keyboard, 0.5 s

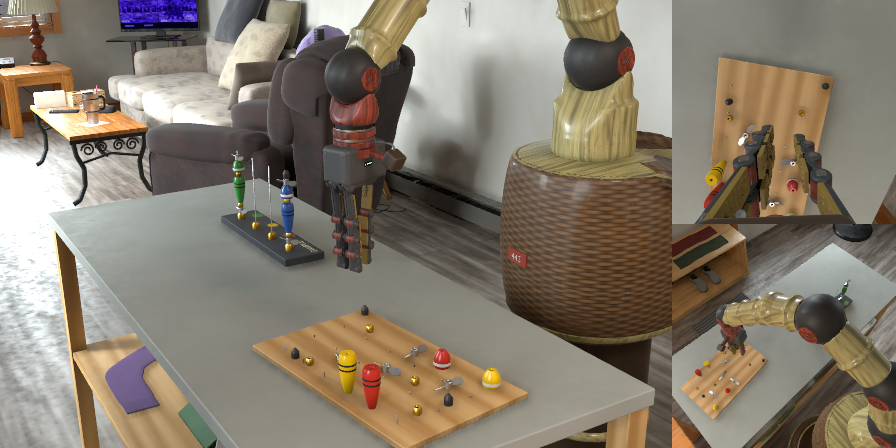R 20 468 1270, 0 100 1, 67 -1 74, 24. Base. Camera 628, -1 31 95, 100 3 0

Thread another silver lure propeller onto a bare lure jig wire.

> d35 f56 s87 q2
